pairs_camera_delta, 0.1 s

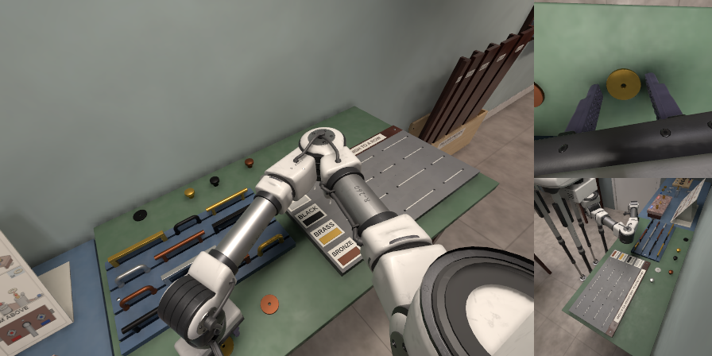R -90 336 520, 8 70 71, -68 56 -47, 55. Base. Camera 613, -8 -70 -71

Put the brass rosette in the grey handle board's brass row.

position x=+0 y=+2 z=+2 rotation rx=+0.0 ry=-0.1 rz=+0.1
